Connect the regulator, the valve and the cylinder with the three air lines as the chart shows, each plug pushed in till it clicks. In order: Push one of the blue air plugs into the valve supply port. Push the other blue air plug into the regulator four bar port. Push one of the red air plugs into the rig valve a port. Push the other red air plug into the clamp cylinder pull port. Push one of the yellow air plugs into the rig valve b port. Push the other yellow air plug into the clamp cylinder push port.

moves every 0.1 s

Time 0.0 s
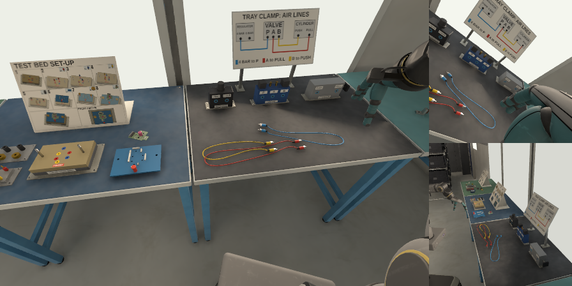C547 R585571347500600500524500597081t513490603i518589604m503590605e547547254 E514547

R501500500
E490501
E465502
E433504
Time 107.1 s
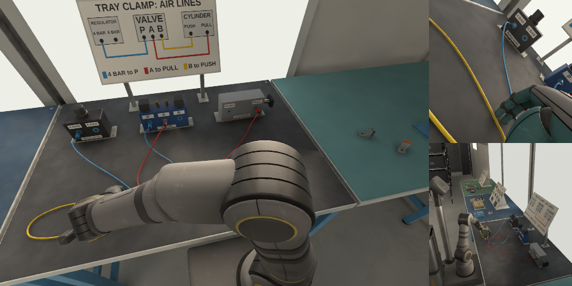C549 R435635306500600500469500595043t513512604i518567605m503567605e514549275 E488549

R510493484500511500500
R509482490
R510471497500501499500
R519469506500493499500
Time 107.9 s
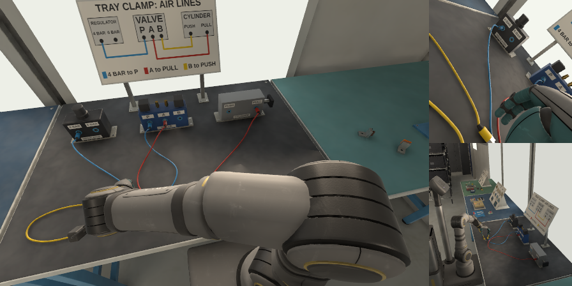C549 R446624305500600500463500593043t513512604i518567605m503567605e529546266 E488549

hold
hold
hold
hold
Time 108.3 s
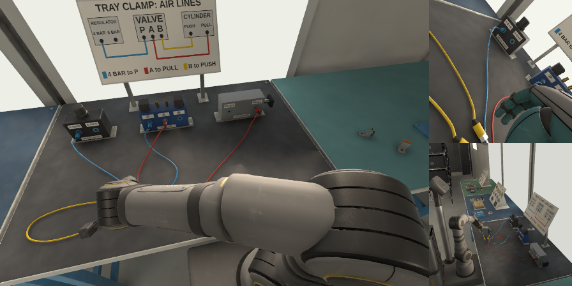C549 R448623306500600500459500591043t513512604i518567605m503567605e531546264 E488549

hold
hold
hold
hold
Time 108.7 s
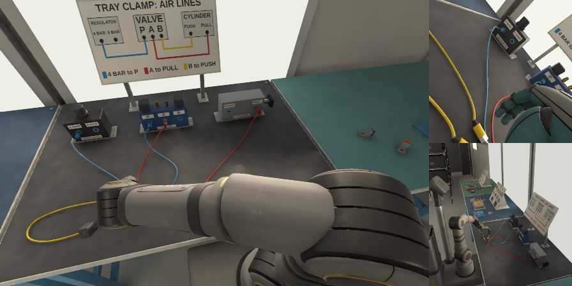C549 R448623306500600500460500591043t513512604i518567605m503567605e531546264 E488549

hold
Rt500501500
R500504498500498500500t500507500i500494500m500494500
R499508495500497500500t500510500i500489500m500490500
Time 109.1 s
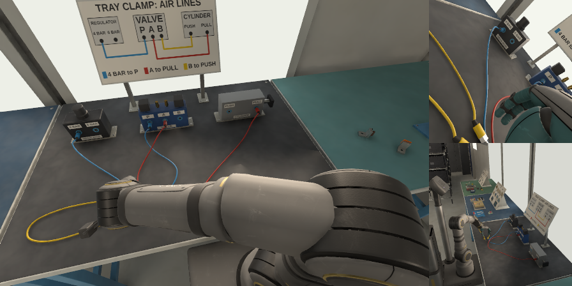C549 R448623306500600500459500591040t513513604i518566605m503566605e531546264 E488549

R499512493500495500500t500504500i500497500m500499500
R498513492500495500500i500500501m500499500
R498513491500494500500t500503500i500497500m500496500
R499514492500495500500t500503500i500495500m500495500
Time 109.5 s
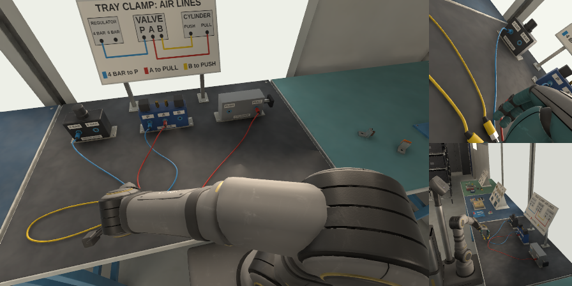C549 R447627304500600500454500589030t513519604i518561606m503560605e530546265 E488549

R499514494499496500500t500501500i500498500m500498500
R500515497t500506499i500495499m500499499
R500516499t500501500i500499500m500499500
R501516500t500502500i500497500
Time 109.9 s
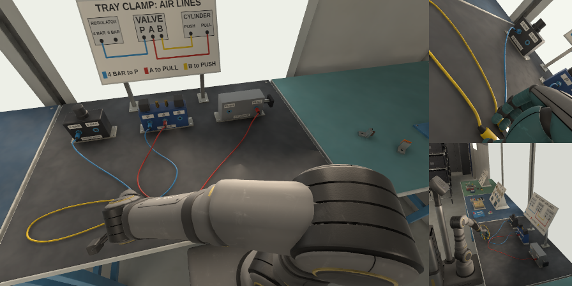C549 R447632302500600500451500587021t513523604i518556605m503557605e529546266 E488549

R501511500t501507499i500495499m500496500
Rt500499500i500501500m500499500
Rm500501500
R501502501500500500500
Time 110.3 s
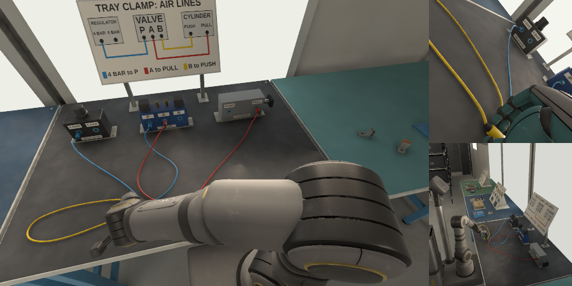C549 R448635305500600500452500588019t513524604i518555605m503554604e528546270 E488549

Rm500503501
hold
hold
R503502500m500503501
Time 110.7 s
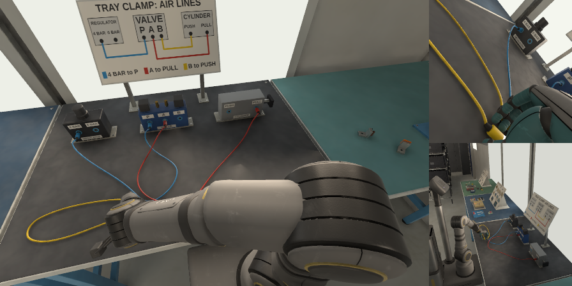C549 R448635305500600501452499588022t513522604i518557605m503555605e528546270 E488549

R504502498m500504501
R504502498m500504502
hold
hold
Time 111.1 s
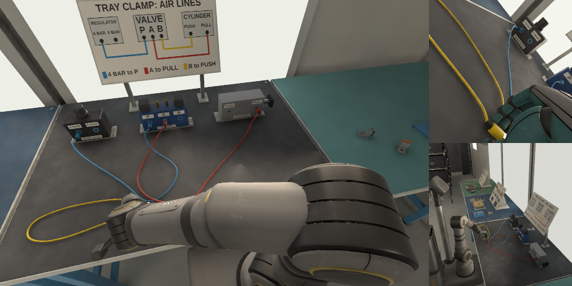C549 R448635301500600501451499587023t513522604i518557605m504558606e528546266 E488549

hold
Rm500501500
Rm499500500
R502501501m499500500
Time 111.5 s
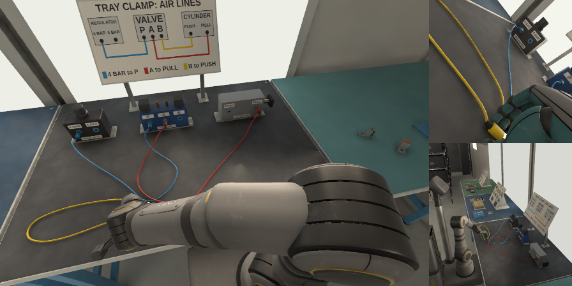C549 R448635301500600500451500587023t513522604i518557605m503558606e528546266 E488549

R502499501
R502496499m500499499
R503496497
R504497494
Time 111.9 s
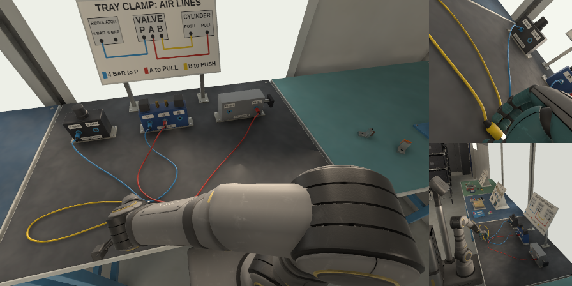C549 R448634300500600500451500587023t513522604i518557605m503557605e529546265 E488549

R505501494
R504503494
hold
hold
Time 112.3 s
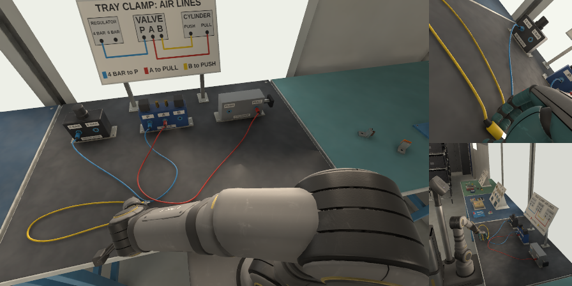C549 R449635298500600500451500587023t513522604i518557605m503557605e530546265 E488549

hold
hold
hold
hold
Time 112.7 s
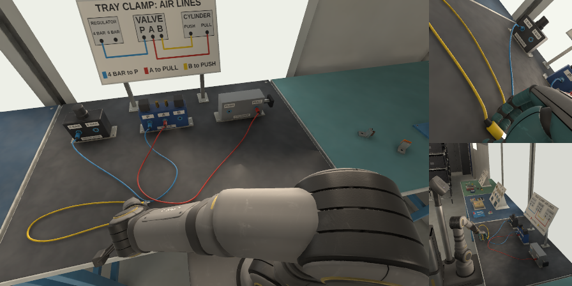C549 R449635298500600500451500587023t513522604i518557605m503557605e530546265 E488549

R500500501t500501500i500498500m500498500
R499500501t500504500i500495500m500496500
R498500502m500496500
Ri500495500m500496500
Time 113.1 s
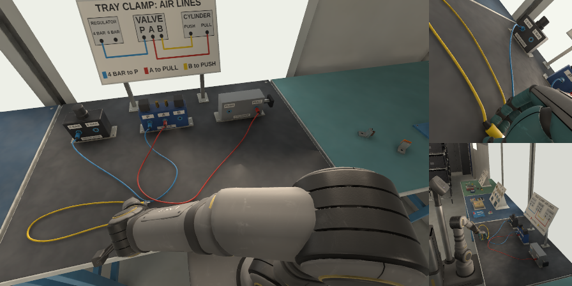C549 R449635298500600500451500587015t513525604i518552605m503553605e530546265 E488549

Rt500503500i500495500m500496500
Ri500495500m500496500
Rt500503500i500495500m500495500
Rt500498500i500500499m500495500
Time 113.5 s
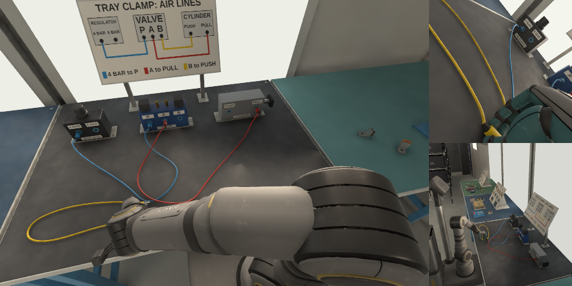C549 R449635298500600500451500587011t513526604i518549606m503549605e529546265 E488549

R501500500t500501500i500498499m501500500
Rt501508498i500494498m501500499
Rt501515496i499491497m500498498
Rt502517494i499489496m500495498
